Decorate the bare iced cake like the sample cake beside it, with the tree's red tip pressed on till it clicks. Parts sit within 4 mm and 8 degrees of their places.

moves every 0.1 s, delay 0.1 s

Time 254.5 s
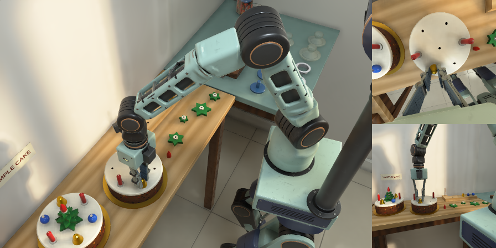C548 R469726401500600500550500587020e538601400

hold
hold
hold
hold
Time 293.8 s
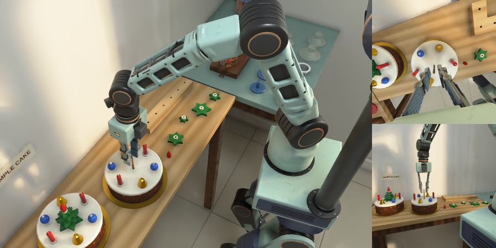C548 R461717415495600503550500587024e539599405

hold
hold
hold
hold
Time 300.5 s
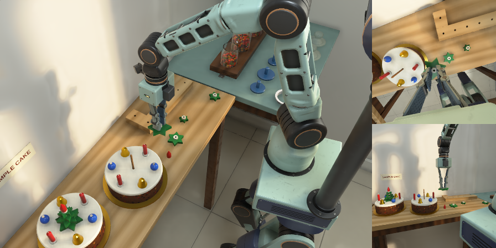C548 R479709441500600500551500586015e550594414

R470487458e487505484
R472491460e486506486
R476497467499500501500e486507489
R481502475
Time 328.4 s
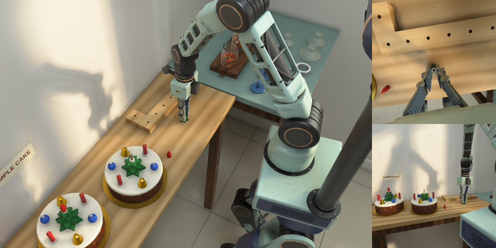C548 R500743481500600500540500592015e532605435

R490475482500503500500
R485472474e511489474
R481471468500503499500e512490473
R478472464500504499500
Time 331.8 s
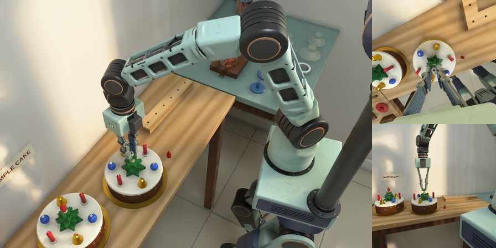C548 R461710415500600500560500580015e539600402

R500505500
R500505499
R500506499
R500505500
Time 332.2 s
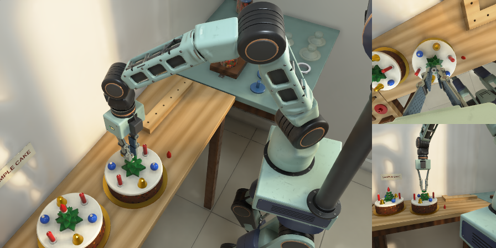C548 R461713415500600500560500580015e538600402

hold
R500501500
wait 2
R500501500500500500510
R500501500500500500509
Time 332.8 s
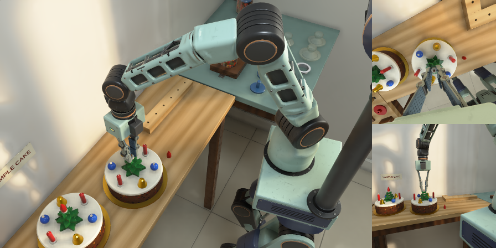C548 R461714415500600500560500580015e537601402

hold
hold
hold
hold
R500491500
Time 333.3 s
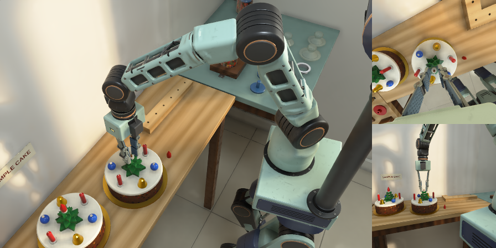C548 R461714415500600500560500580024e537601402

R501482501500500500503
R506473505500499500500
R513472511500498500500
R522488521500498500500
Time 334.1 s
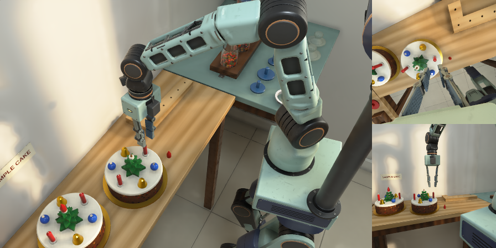C548 R474708426500600500556500583027e549595409

R524535523500497500500
R520536518501497500500
R516535514501497499500
R511531509
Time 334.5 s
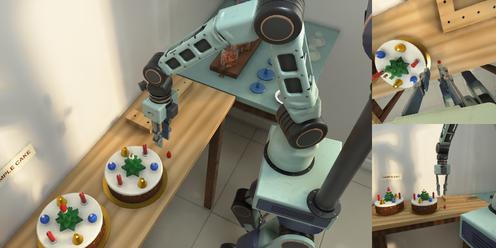C548 R484723436500600500552501585027e547595412

R506526506500498500500
R503517503
R501510501
R500505500
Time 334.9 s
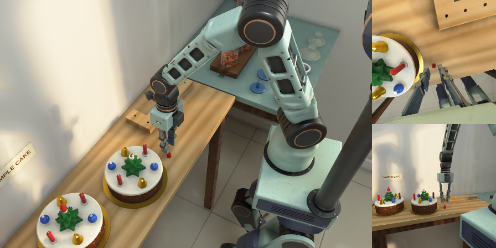C548 R487734439500600500549500587027e540598413

R500502499
hold
R500500500
hold
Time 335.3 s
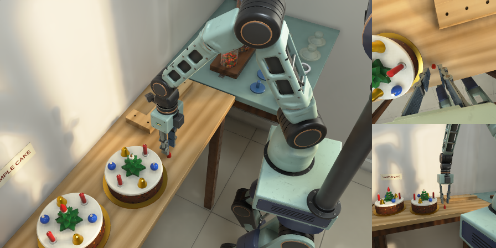C548 R488736439500600500550500587027e539599413

hold
hold
R500510500
R501520500
R501521500
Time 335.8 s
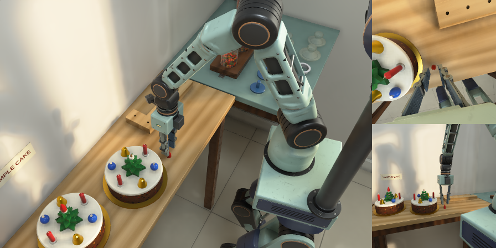C548 R488739439500600500549500587027e537600413

R500515500
R500508499
R500503500
hold
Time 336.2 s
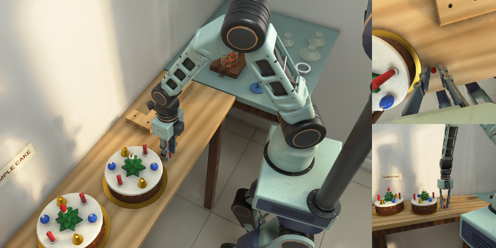C548 R488744439500600500549500587027e532602414

hold
R500500500500500500473
hold
hold
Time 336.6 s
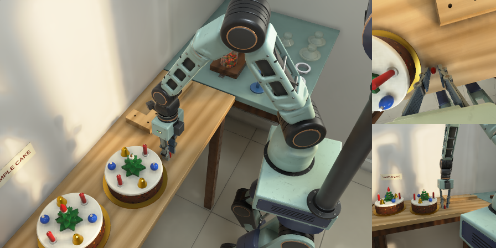C548 R488745439500600500550500587022e532603414

hold
hold
hold
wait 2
R499490500
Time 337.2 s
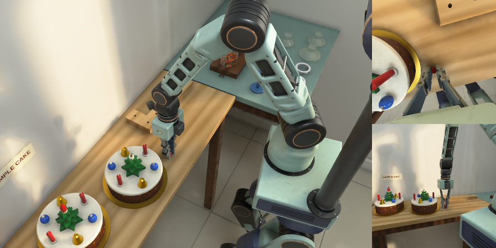C548 R488745439500600500550500587015e532603414

R498478499
R496464496
R492455493
R488452488
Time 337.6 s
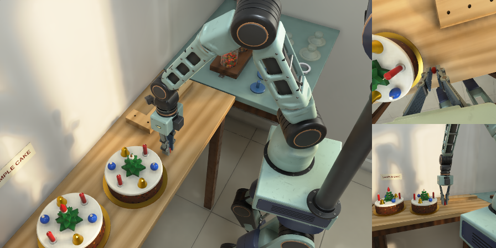C548 R487736439500600500550500587015e539599413

R482453483
R476458478e511496490
R470463474
R468474471
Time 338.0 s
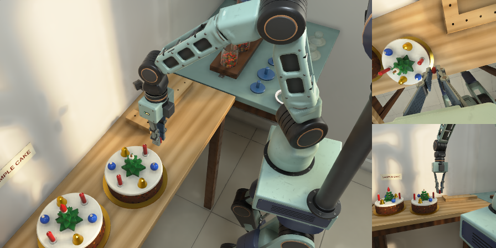C548 R479715432500600500550500587015e549595410

R467481470
R470490472
R477499478
R485504486
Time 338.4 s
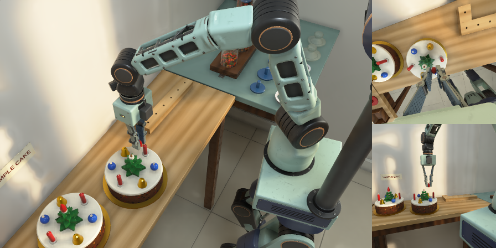C548 R466706419501600501550499587015e544597405

R492505493
R497505497
R499502499
hold
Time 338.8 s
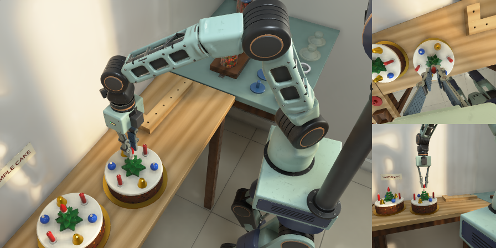C548 R462708415500600500550500587015e540599403

R500500500
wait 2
R499501500
R499501499
R499502499
R500504499
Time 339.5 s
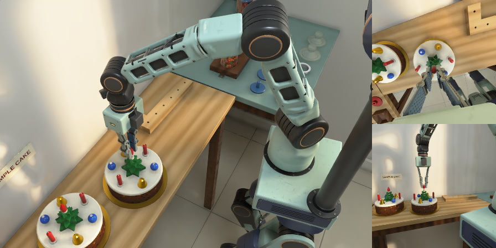C548 R461708415500600500550500587015e540599403

R500506500
R500506500
R500506500
R500505500
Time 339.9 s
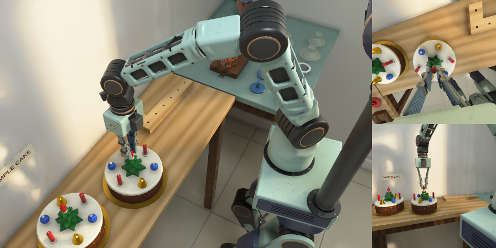C548 R461710415500600500550500587015e539600403

R500503500
hold
hold
R500502500
R500504500
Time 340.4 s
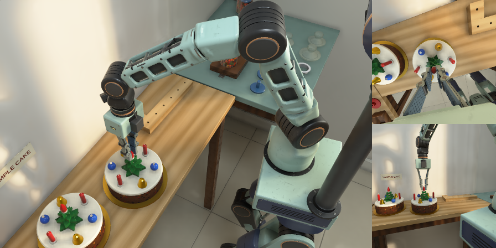C548 R461712415500600500550500587015e538600403

R500506500
R500507500
R500509500
R501510501
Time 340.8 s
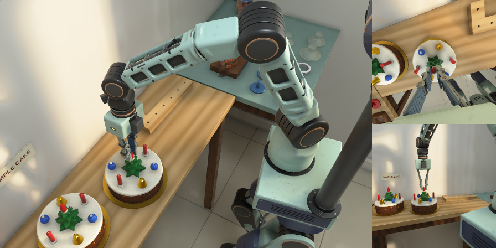C548 R461712415500600500550500587015e538600403

R501512500
R500512500
R500512500
R501515500
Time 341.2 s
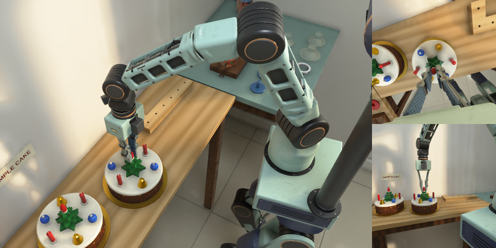C548 R461714415499600500550500587015e537601403

R500501500
hold
hold
hold
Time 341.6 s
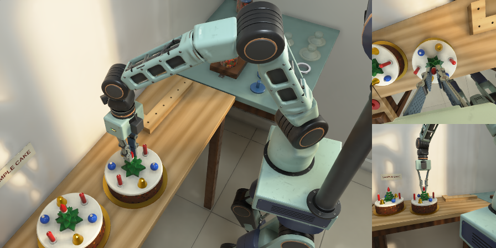C548 R461713415500600500550500587014e537600403

hold
hold
hold
R500500500
hold
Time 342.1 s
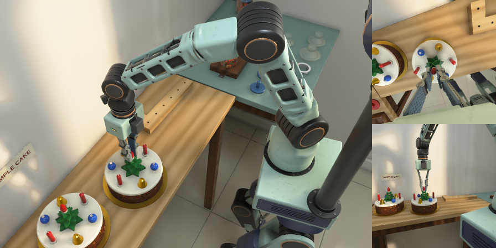C548 R461713415500600500550500587014e537600403

hold
hold
R499501500500500500511
hold
R500501500
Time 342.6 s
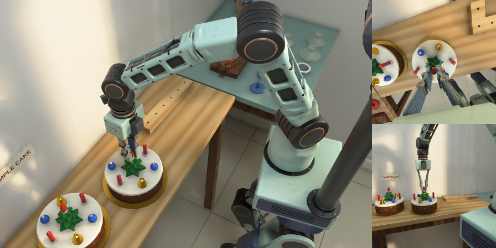C548 R461713415500600500550500587015e537600403

R500501500
hold
hold
R500492500
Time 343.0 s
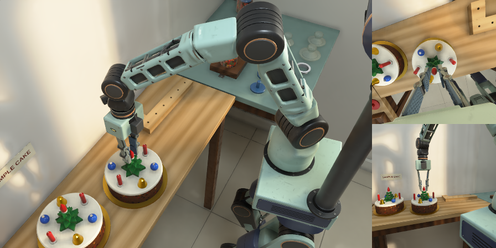C548 R461713415500600500550500587026e537600403

R501483500
R503469499
R506461497500500500535
R517465490
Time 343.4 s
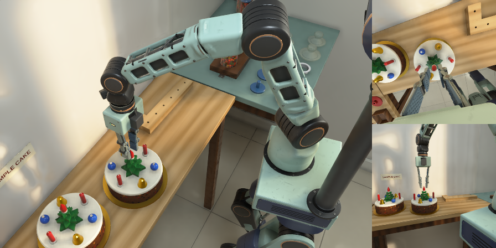C548 R461706415500600500550500587026e541598404

R529473482
R536483478
R536490479
R530495483
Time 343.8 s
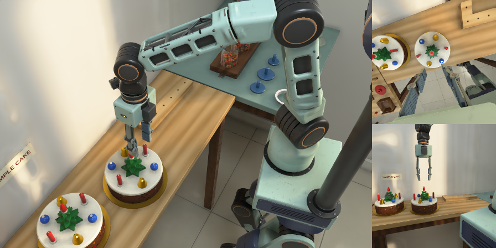C548 R473693408499600500550500587057e556593407

R525497486
R518498489
R510498494
R504499497
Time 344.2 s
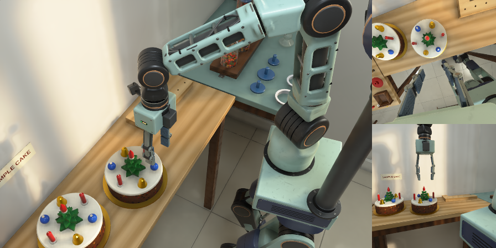C548 R484692402499600500550500587061e566590411

hold
hold
hold
hold
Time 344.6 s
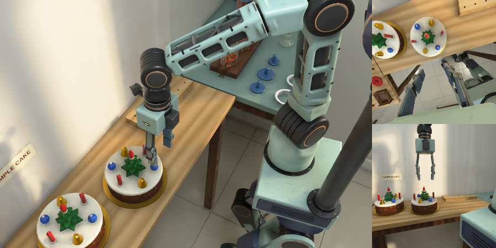C548 R485691401500600500550500587061e567590411

hold
hold
hold
hold
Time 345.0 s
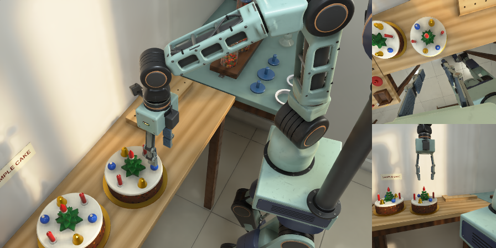C548 R485691401500600500550500587061e567590411

hold
hold
hold
hold
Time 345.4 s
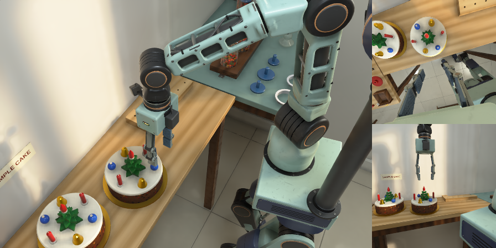C548 R485691401500600500550500587061e567590411

done
